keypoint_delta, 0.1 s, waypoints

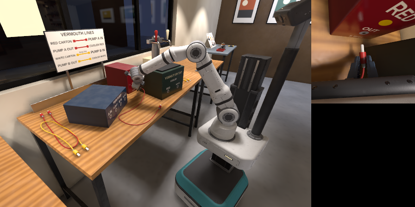R -123 449 1049, -1 71 70, 42 -63 65, 14. Base. Camera 507, 0 49 87, 100 0 0

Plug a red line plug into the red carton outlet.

R493500515505490509493508491 B500500500
